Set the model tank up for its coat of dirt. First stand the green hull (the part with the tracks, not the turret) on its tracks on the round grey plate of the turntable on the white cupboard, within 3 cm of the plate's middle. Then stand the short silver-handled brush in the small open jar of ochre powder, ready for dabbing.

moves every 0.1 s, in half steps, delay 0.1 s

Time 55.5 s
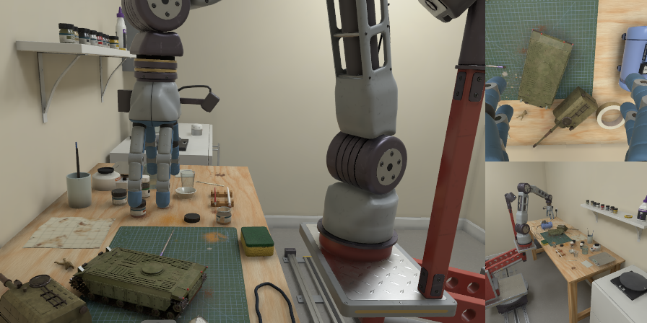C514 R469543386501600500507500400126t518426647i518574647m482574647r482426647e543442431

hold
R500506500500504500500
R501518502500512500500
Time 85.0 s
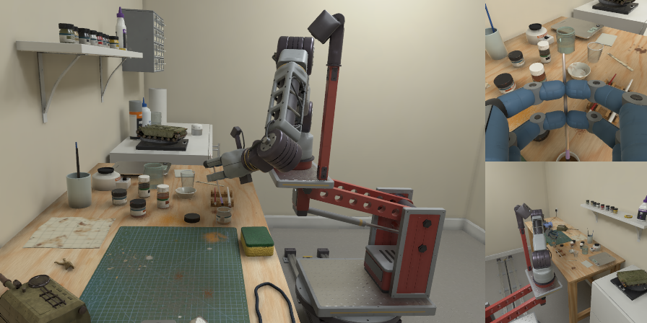C514 R484571497438540567573500568000t518492630i518506631m482507631r482492631e537491531

R509534489
R509530489
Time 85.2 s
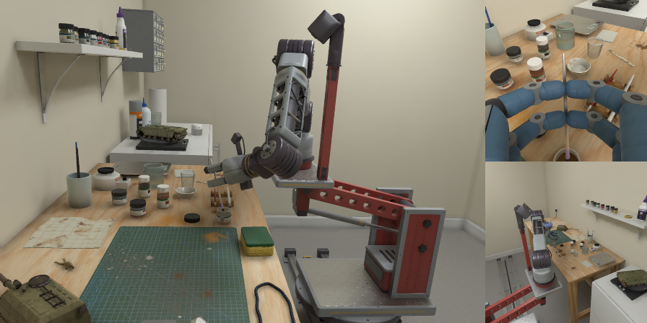C514 R485575496438540567573500568000t518492630i518506631m482507631r482492631e538493529

R506524492
R505516495
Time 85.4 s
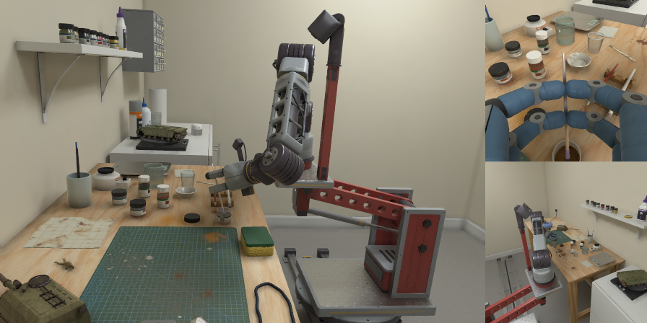C514 R486578495438540567574500568000t518492630i518506631m482507631r482492631e538497527

R503508497
hold
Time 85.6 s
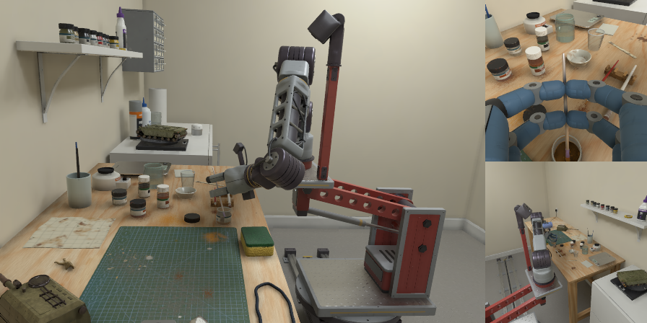C514 R486580495438540567574500568000t518492630i518506631m482507631r482492631e538498527

Rt500502499i500496498m500494496r500506496
Rt500501500i500499500m500498499r500502499
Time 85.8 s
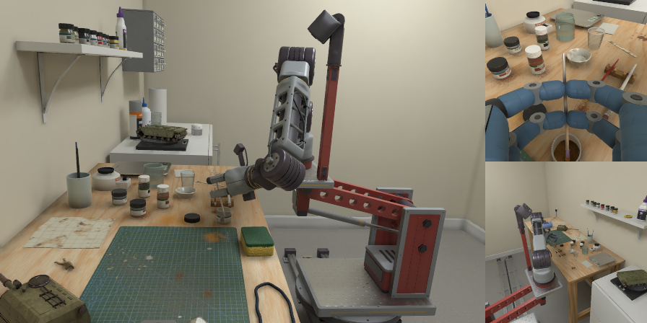C514 R486580494438541567573500568000t518492630i518506631m482507631r482492631e538498527

Rt500499500i500501500m500501500r500499500
hold
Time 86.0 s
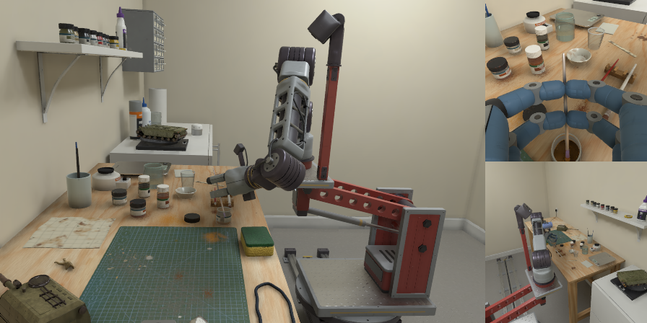C514 R486580494438541567573500568000t518492631i518507631m482507631r482492631e538498527

Rt500498500i500501500m500502500
Rt500496500i500505500m500505500r500496500
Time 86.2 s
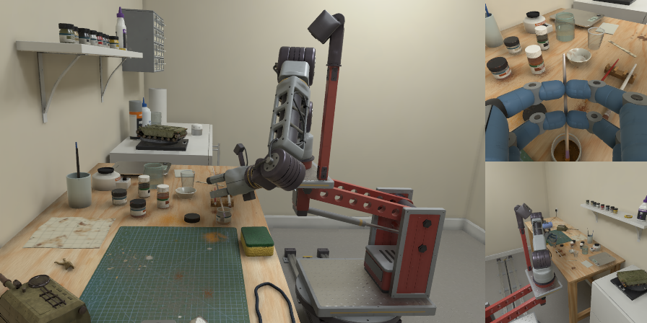C514 R486580494438541567573500568000t518491630i518507631m482508631r482491631e538498527

Rt500493500i500508500m500508500r500493500
Rt500493500i500509500m500508500r500492500
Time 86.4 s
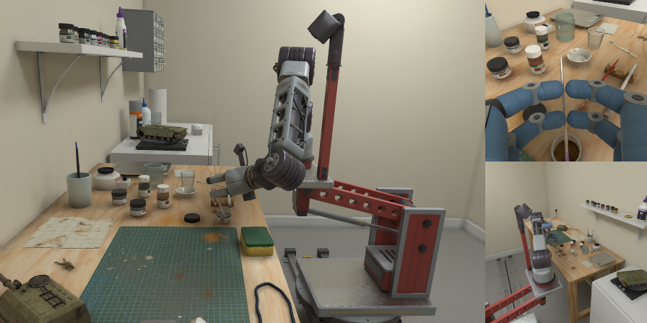C514 R486580494438541567573500568004t518489631i518509631m482510631r482490631e538498527

hold
Rr500497500
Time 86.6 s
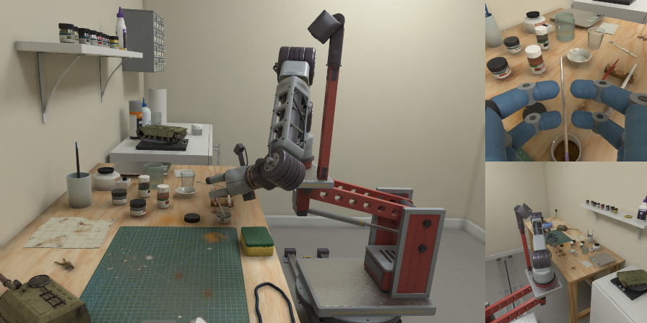C514 R486580494438541567573500568014t518484631i518515631m482515631r482485631e538498527

hold
hold
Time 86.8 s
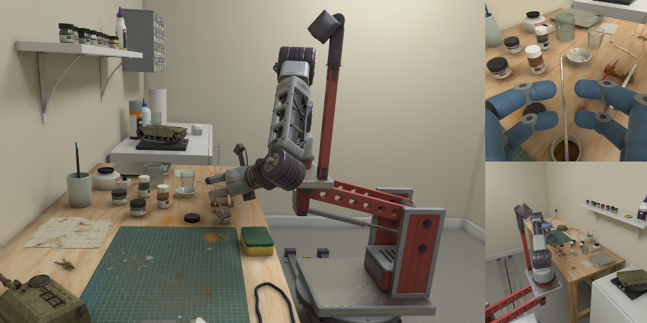C514 R486580494438541567573500568017t518483631i518516631m482516631r482483631e538498527

hold
hold
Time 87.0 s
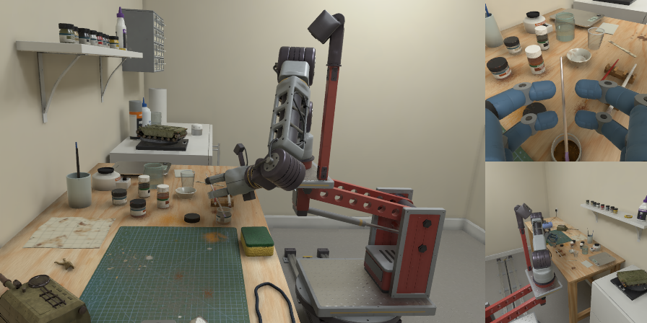C514 R486580494438541567573500568018t518483631i518517631m482517631r482483631e538498527

hold
R505492495t500497500i500503500m500503500r500497500
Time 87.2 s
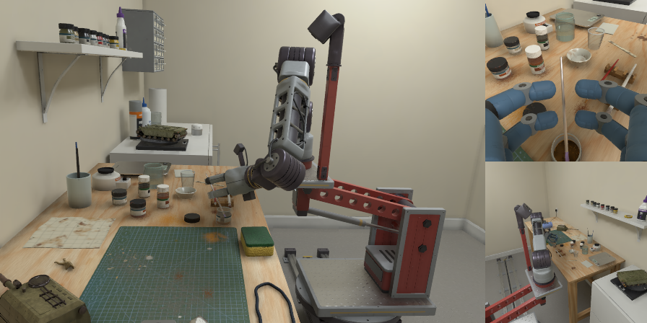C514 R486580494438541567573500568018t518483631i518517631m482517631r482483631e538498527

R511482489t500499500i500501500m500501500r500499500
R522464475t500496500i500504500m500504500r500496500
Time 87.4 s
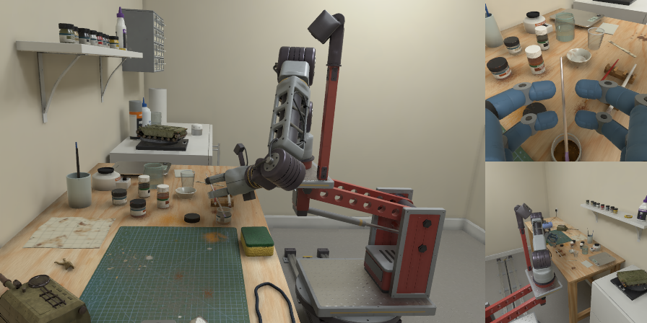C514 R487580494438541567573500568019t518483631i518517631m482517631r482483631e538498527

R530450467t500494500i500506500m500507500r500494500
R537440461t500490502i500510500m500510500r500490500
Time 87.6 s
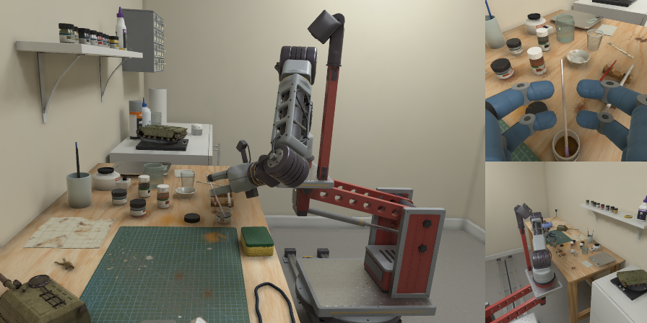C514 R489576492438541567573500568022t518481631i518519631m482519631r482481631e540497527

R537440461t500489502i500511500m500511500r500489500
R528452467t500489504i500512504m500512504r500488504
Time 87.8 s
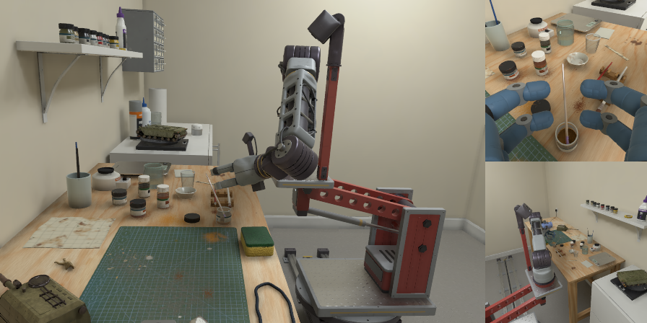C514 R494568487438541567573500568035t518474632i518525631m482525631r482475631e543497526

R517468479t500491506i500511508m500511508r500489508
R508484490i500508507
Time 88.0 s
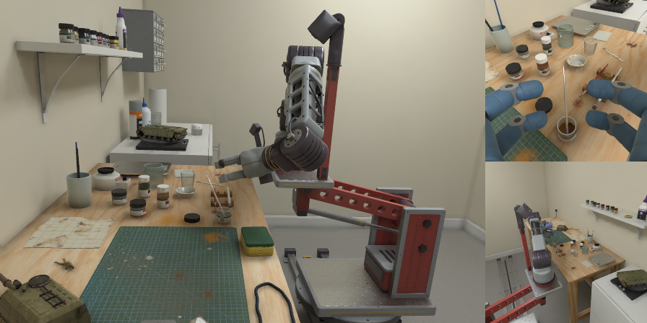C514 R496565484438541567573500568046t518469633i518530632m482530632r482470632e544497526

R503494497500500500500
hold
